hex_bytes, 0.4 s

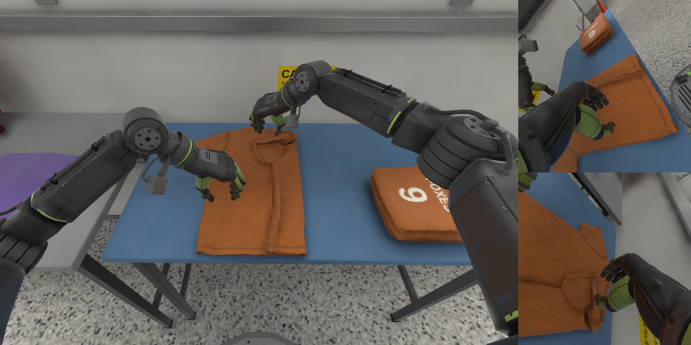R 28 414 554, 9 95 28, -95 0 32, 37, tips 15 21 125, 21 73 125, 4 72 125, -12 73 122, -28 75 109. L -85 432 328, 0 100 4, -98 0 -18, 36, tips 15 -21 124, 21 -73 125, 4 -72 125, -13 -72 122, -28 -75 109. Base. Head 0 47. Camera 1273, 0 73 68, 100 0 0

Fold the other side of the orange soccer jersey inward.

8306B37B784A87A9219D58008008008008008008008008008008008008008008004B79807C47F17737629EF800800800800800800800800800800800800800800800800800800800800
